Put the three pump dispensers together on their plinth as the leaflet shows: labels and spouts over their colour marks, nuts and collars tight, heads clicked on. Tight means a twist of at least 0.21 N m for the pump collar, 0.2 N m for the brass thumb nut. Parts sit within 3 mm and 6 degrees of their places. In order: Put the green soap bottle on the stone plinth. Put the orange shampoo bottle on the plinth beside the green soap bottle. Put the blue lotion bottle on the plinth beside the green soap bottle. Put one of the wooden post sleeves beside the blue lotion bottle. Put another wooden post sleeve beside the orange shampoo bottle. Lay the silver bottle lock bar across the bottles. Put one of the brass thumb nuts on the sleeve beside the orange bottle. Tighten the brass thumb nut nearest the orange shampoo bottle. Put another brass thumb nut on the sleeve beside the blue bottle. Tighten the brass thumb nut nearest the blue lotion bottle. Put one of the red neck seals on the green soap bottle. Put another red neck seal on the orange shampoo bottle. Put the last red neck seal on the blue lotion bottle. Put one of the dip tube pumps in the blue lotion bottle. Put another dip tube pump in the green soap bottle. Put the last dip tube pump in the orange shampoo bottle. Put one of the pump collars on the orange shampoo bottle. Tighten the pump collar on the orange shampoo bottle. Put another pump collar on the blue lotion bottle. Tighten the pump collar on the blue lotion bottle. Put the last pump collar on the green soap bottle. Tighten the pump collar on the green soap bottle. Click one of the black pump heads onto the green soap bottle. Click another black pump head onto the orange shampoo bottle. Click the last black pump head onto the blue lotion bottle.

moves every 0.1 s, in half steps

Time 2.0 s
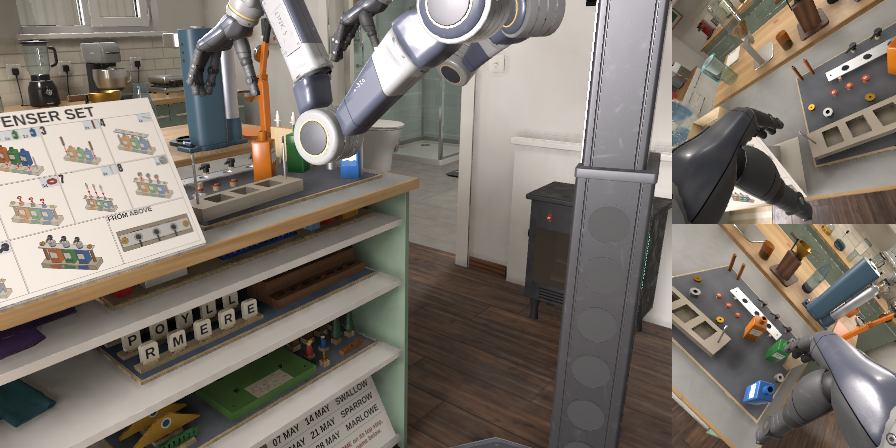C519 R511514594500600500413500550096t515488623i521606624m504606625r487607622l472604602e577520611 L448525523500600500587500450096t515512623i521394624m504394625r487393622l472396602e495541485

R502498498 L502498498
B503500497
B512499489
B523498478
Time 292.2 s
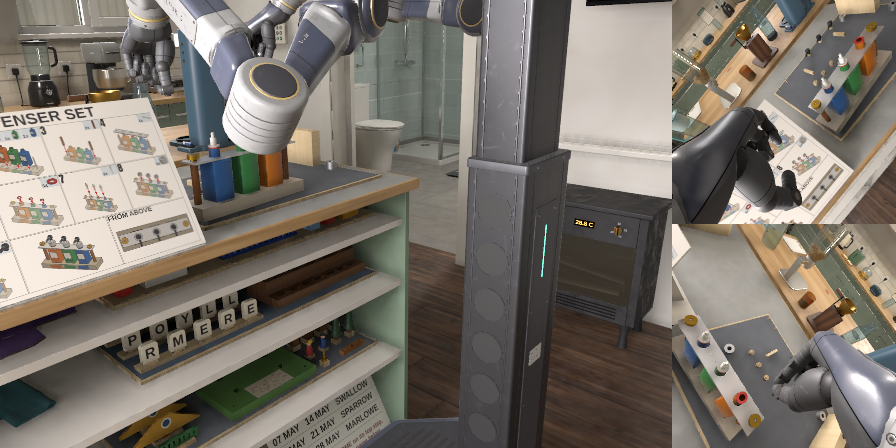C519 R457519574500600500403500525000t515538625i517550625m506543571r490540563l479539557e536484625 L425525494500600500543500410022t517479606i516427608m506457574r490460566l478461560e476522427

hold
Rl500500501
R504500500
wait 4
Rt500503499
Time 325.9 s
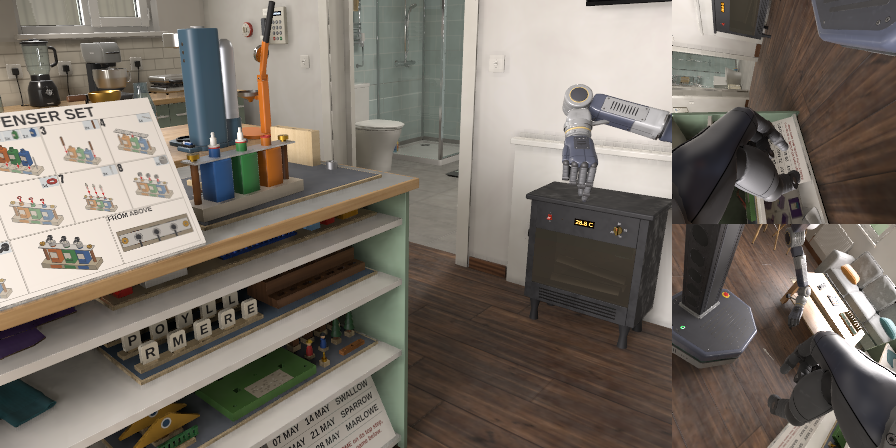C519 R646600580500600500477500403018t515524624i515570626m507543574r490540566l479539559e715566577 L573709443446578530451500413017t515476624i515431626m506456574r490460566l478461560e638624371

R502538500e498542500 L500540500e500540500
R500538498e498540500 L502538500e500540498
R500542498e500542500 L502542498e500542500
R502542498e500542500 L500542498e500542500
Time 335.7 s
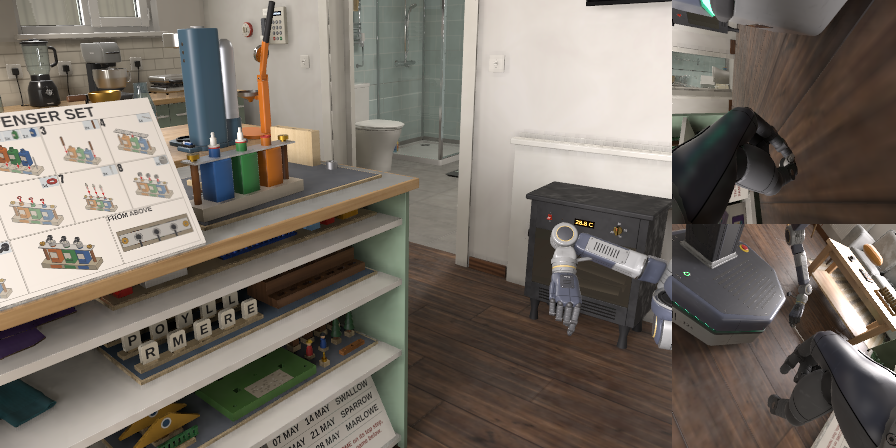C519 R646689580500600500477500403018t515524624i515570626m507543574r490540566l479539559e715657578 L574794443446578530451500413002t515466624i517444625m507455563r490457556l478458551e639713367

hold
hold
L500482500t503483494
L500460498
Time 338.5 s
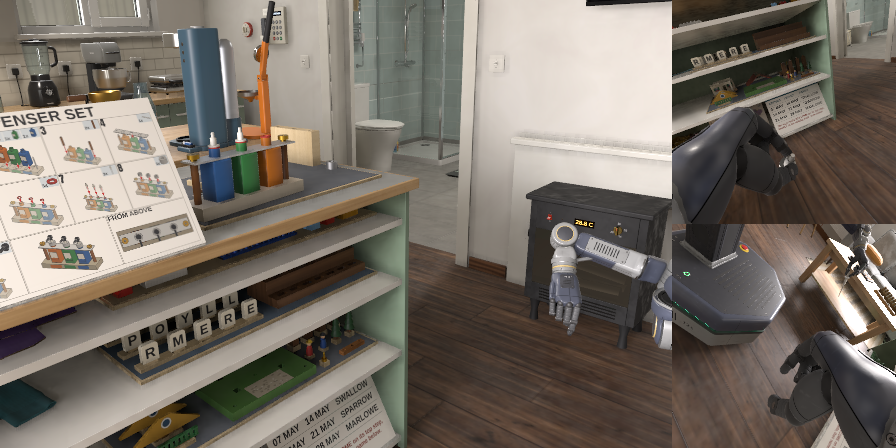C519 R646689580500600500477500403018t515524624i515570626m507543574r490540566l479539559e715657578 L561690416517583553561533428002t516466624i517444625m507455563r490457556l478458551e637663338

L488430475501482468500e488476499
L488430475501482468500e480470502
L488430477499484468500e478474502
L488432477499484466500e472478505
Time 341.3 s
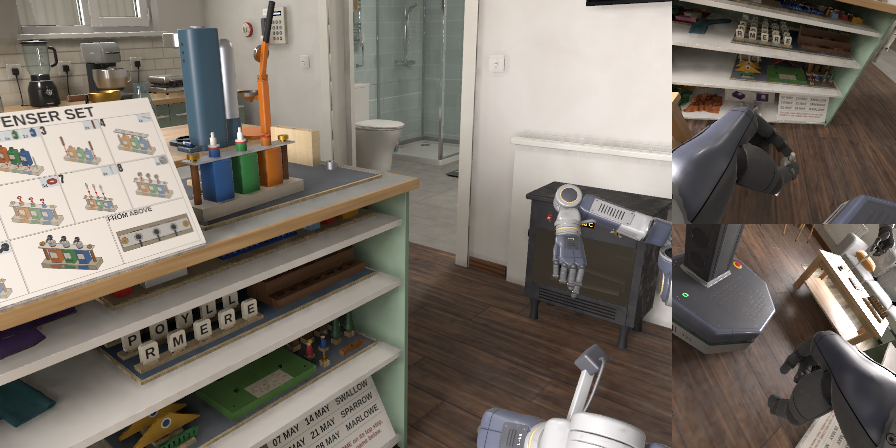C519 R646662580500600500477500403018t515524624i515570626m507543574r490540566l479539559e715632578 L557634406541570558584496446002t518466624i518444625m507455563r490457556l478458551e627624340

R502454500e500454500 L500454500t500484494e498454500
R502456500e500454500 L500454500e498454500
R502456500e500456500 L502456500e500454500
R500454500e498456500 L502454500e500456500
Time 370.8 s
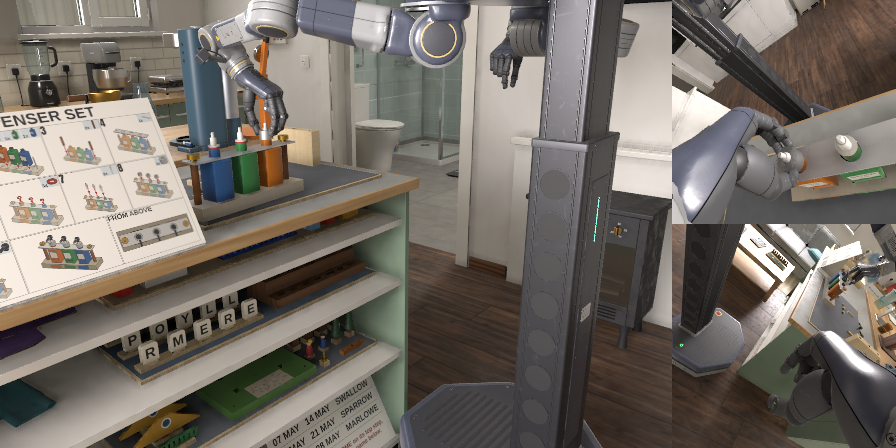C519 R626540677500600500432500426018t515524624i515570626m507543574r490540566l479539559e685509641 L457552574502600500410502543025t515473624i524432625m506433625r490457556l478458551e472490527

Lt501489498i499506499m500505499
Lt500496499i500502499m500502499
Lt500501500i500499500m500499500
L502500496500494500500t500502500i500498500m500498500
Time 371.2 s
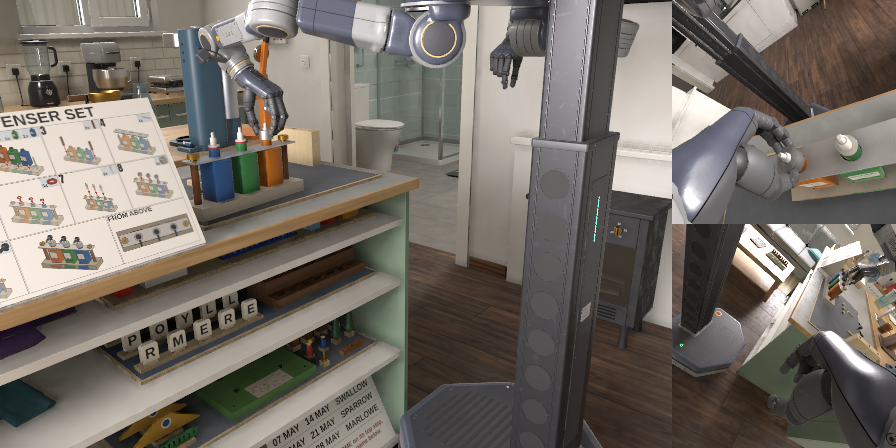C519 R626540678500600500432500426018t515524624i515570626m507543574r490540566l479539559e685509641 L457552575502600500410502543027t515474624i524432625m506432625r490457556l478458551e472490527

L502500496500468502500t500503500i500497500m500496500e500498484
L500500498500440502500t500503500i500497500
L500500498500428500500
L502500496500426500500m500498500r500502502l500501502
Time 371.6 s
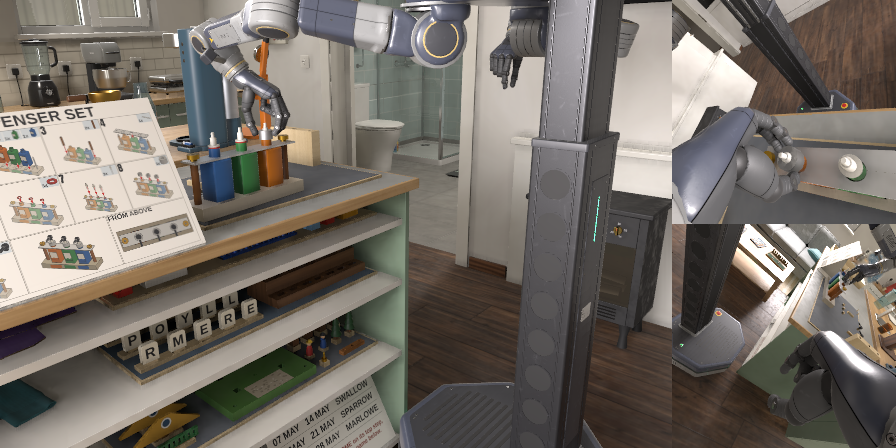C519 R626540678500600500432500426018t515524624i515570626m507543574r490540566l479539559e685510641 L457553575501600500400501506034t514477624i524428625m506429625r490457555l478458551e473490520

L502500496500426500500t500502500i500499500r500501503l501502503
L502498498500424500500r500502507l501502505
L502500498500424500500l500501503
L502500498500426500500e523510429
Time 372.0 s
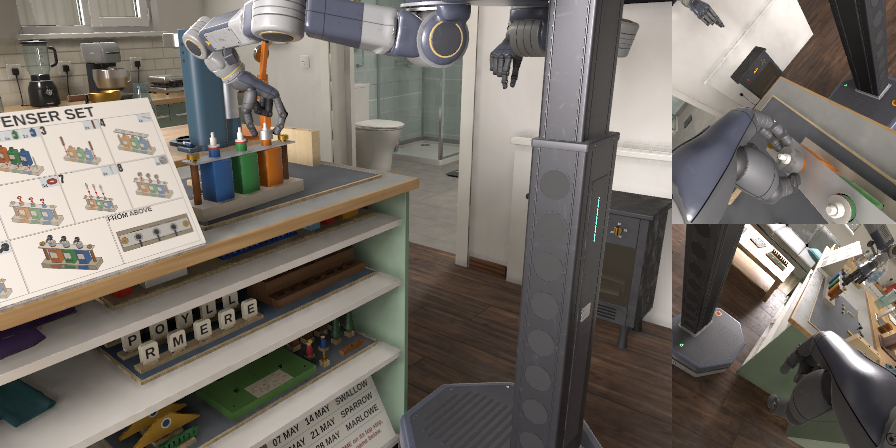C519 R626540677500600500432500426018t515524624i515570626m507543574r490540566l479539559e685510641 L457553574501600500413501451037t514479624i524428625m506427625r490459562l479460556e476492505

L500498498500426500500r500500502l500500502
L500500498500426502500r500500502
L502500498500426502500r500500502e538478440
L504500498500424500500r500500502l500500502e539480446
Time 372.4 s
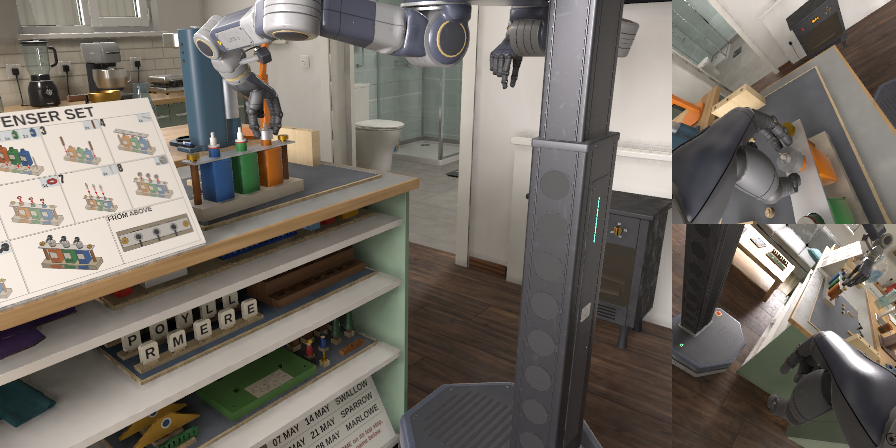C519 R626540677500600500432500426018t515524624i515570626m507543574r490540566l479539559e685509641 L457553574501600500452500412037t514479624i524428625m506427625r490460564l478460557e483490490

L502500498500424500500r500500502e539484450
L502498498500426502500e536492456
L502500498500426500500l501500501e533494463
L502500498500426500500e526496473
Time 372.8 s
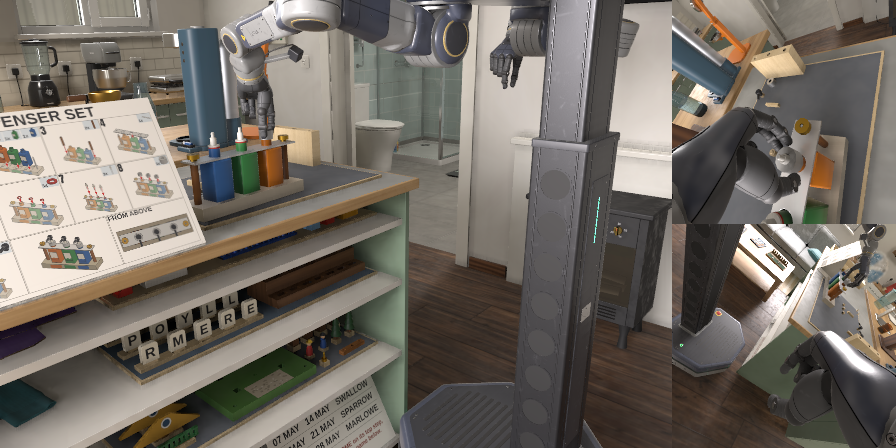C519 R626540677500600500432500426018t515524624i515570626m507543574r490540566l479539559e685509642 L457553574501600500507500400037t514479624i524428625m506427625r490460566l478461559e491488481

L500498500500444500500e516496482
L500498500502474500500
hold
L502500498500500500500
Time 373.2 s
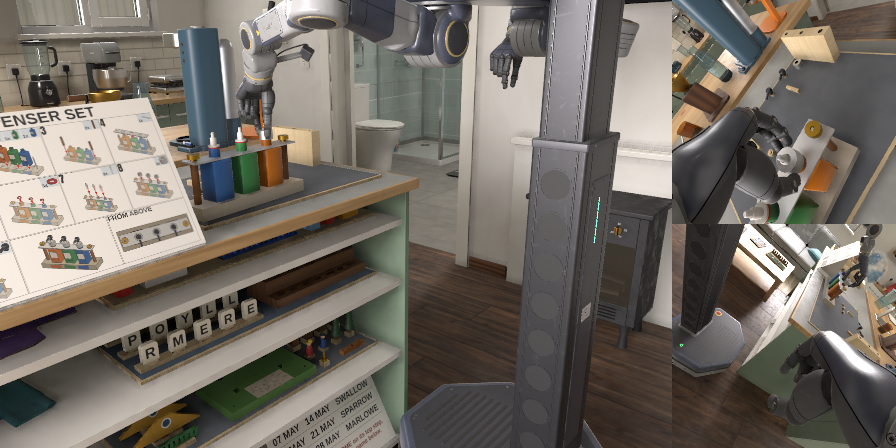C519 R626540677500600500432500426018t515524624i515570626m507543574r490540566l479539559e685509642 L457553574501600500531500405037t514479624i524428625m506427625r490460566l479461559e493487479

hold
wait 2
L502500498500498500500
L502500498500484500500e502498498
L502500498500468500500e504500496
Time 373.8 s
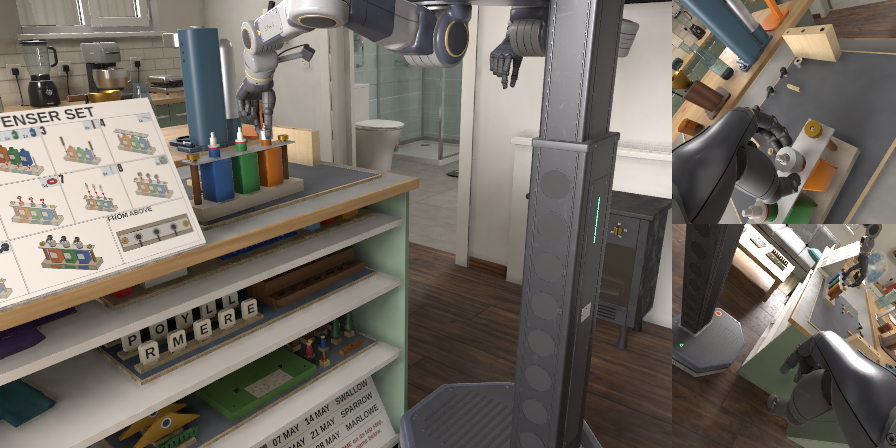C519 R626540677500600500432500426018t515524624i515570626m507543574r490540566l479539559e685509642 L457553574501600500536500407037t514479624i524428625m506427625r490460566l479461559e493487478

L502498498500462500500e502502498
L502498498500460500500e498508500
L500498498500460502500e492516505
L500500500498460502500e489508507
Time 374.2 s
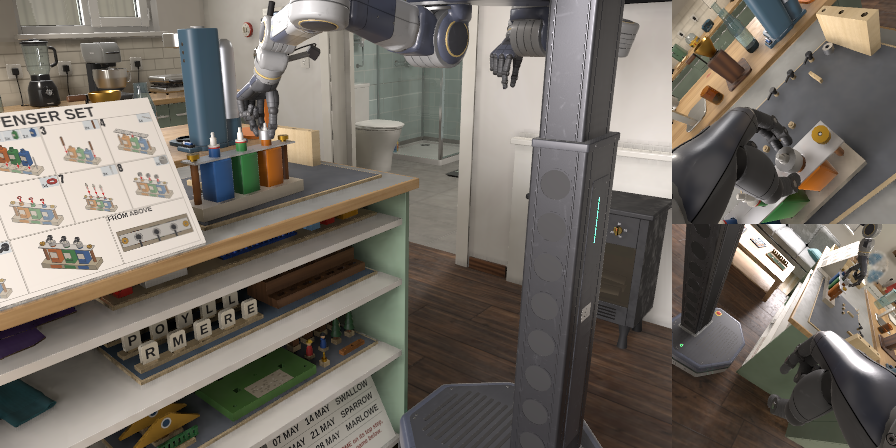C519 R626540677500600500432500426018t515524624i515570626m507543574r490540566l479539559e685509642 L457553574501600500561500421037t514479624i524428625m506427625r490460566l479461559e493489478

L502498500500460500500
L502498498500460500500e485500515
L502500498500460500500e481516514
L502500500500462500500
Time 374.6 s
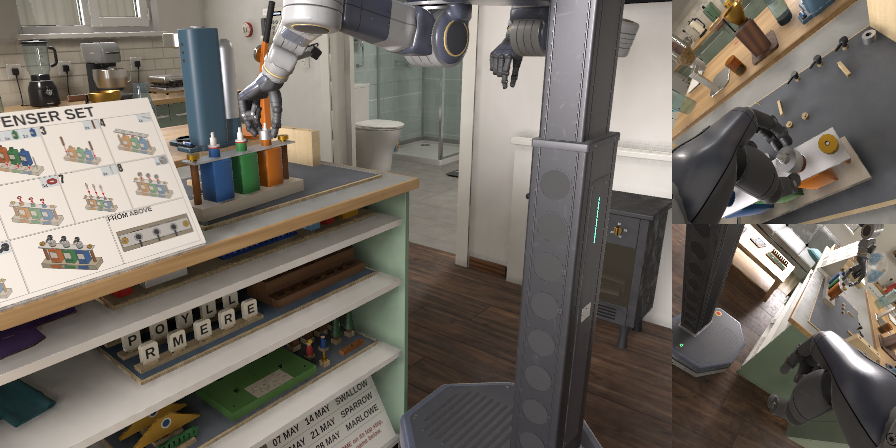C519 R626540677500600500432500426018t515524624i515570626m507543574r490540566l479539559e685509642 L457553574500600500582500443037t514479624i524428625m506427625r490460566l479461559e490490481

L500500498498462500500
L500498498498460500500
L502498498500460500500
L502500498500462500500e473522533
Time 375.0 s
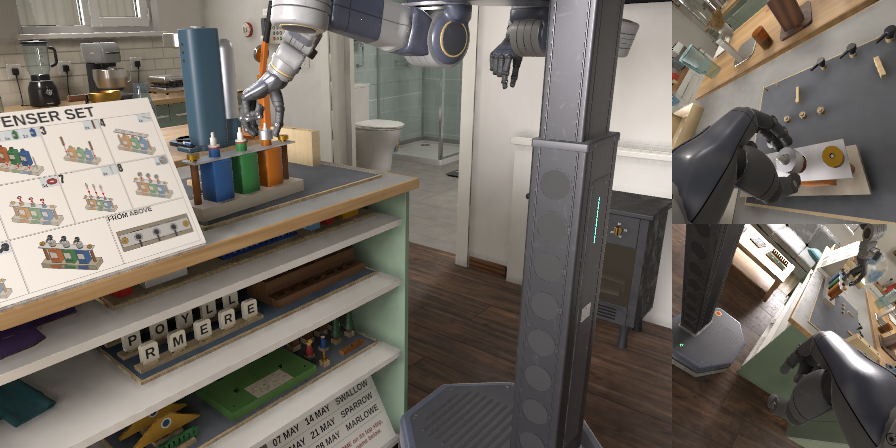C519 R626540677500600500432500426018t515524624i515570626m507543574r490540566l479539559e685509642 L457553574500600500595500469037t514479624i524428625m506427625r490460566l479461559e486489487

L502500498500462500500
L502500498500460500500
L502500498498460500500
L502498498498462500500
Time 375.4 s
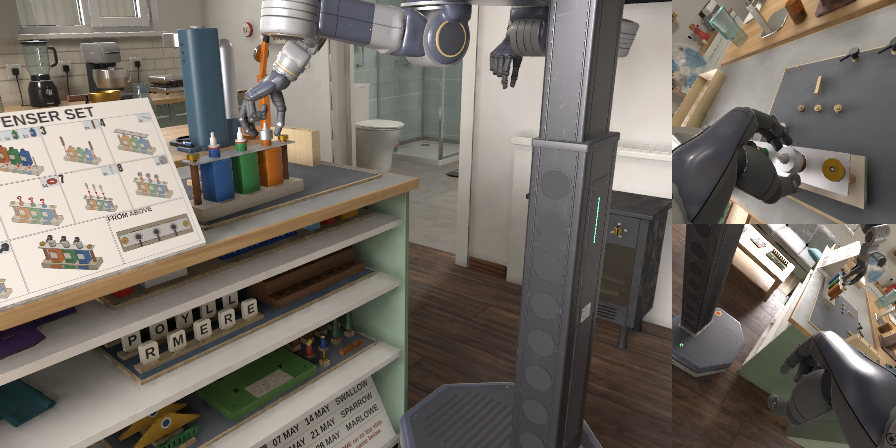C519 R626540677500600500432500426018t515524624i515570626m507543574r490540566l479539559e685509642 L457553574500600500600500499037t514479624i524428625m506427625r490460566l479461559e480492495

L502498498500462500500
L502498498500462500500
L500500498500462500500
L500500500500462500500
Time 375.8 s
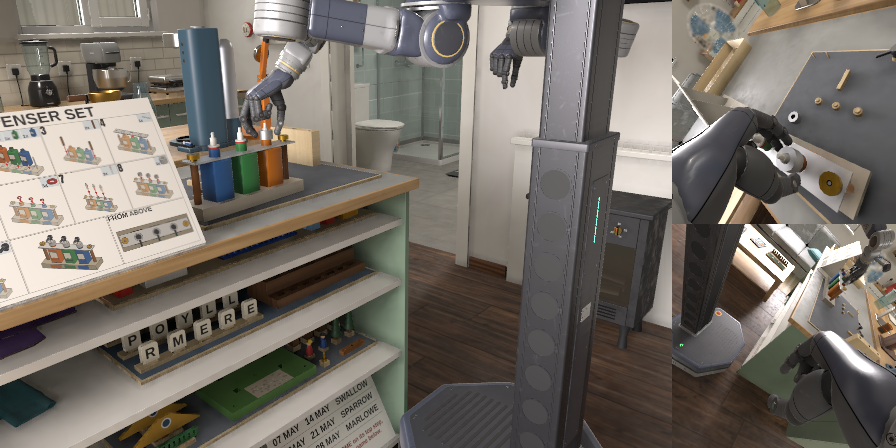C519 R626540677500600500432500426018t515524624i515570626m507543574r490540566l479539559e685509641 L457553574500600500596500528037t514479624i524428625m506427625r490460566l479461559e476492504

L502500500500460500500e486498544
L502500498498460500500t501497500i499504500m500504500
L502498498498462500500t501496500i499505500
L502500498500466500500m500505500
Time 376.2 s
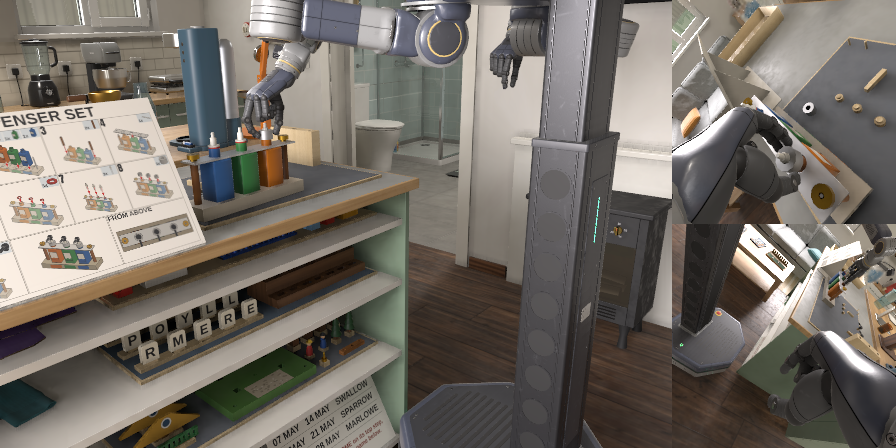C519 R626540678500600500432500426018t515524624i515570626m507543574r490540566l479539559e685509641 L457553574500600500584500555032t515477624i524430625m506430625r490460566l479461559e474493512

L500500498500478500500t500497500i500504500m500504500
Lt500497500i501500500
Lt500495499i500502499m500502499
L502500498500508500500t502482496i499508498m500507497r500500497l500500498e502494496
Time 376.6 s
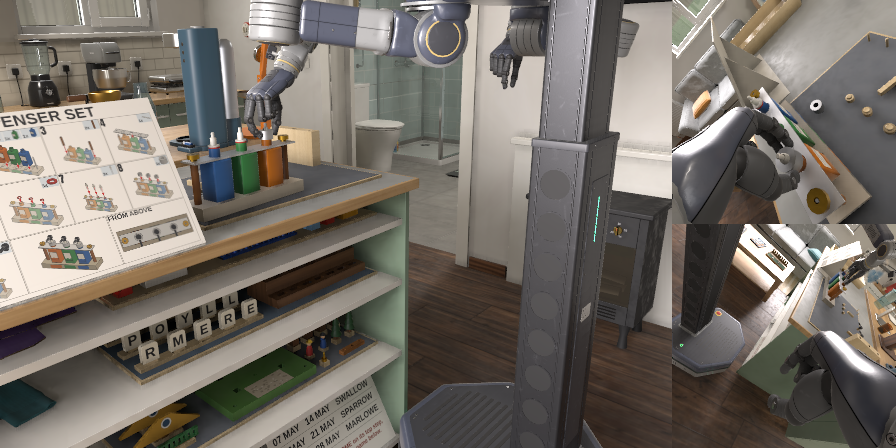C519 R626540677500600500432500426018t515524624i515570626m507543574r490540566l479539559e685509641 L457553574500600500578500563028t515475624i524432625m506432625r490460566l479461559e473494514

L502500498500544500500t503472491i498514496m499513495e511486465
L500500496500582500500t503474491l501500497
L502500496502600500500i498514496m499513495r500500497e533516402
L502500496502604500500t501478493i498513497m500512496l501500498
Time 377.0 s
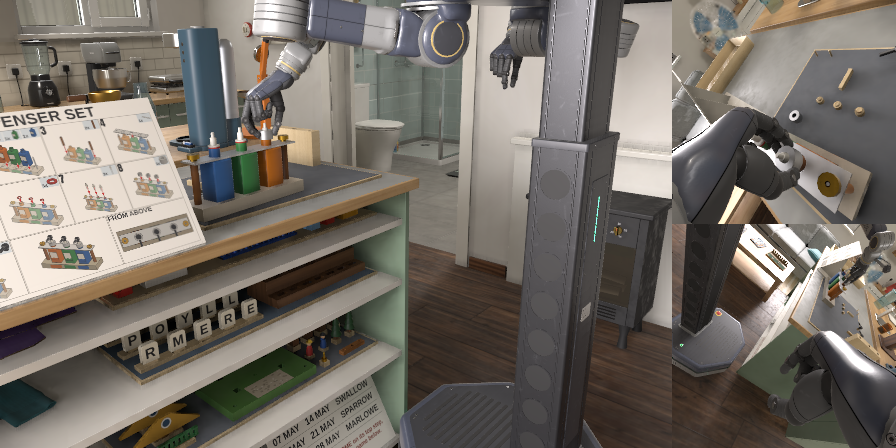C519 R626540678500600500432500426018t515524624i515570626m507543574r490540566l479539559e685510641 L457553574500600499596500526024t516472624i524433625m505433625r490460563l479461557e477493501

L500500498502604500500t500481494i498512497m500511496r500500497l500500498
L500500498500604500500t499483495i498511497m501509497r500500497l500500498
L502500498502596500500t499486496i499509498m501507498l500500498e555522424
L502500498502586500500t499488497i499507498m501506498r500500497l500499498
